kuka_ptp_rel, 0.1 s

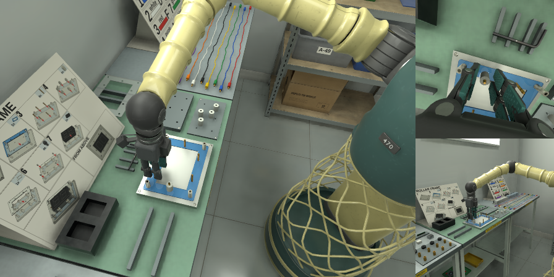R joints 109 40 61 95 104 73 -98, 800 -200 905, 0 0 -100, -54 -84 0, 31. Torso joints 605. Base. Camera 843 234 1568, -26 -57 -77, -94 34 6

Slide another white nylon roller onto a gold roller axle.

PTP_REL {A1 0.62, A2 0.11, A3 0.18, A4 0.25, A5 0.37, A6 0.53, A7 0.06}
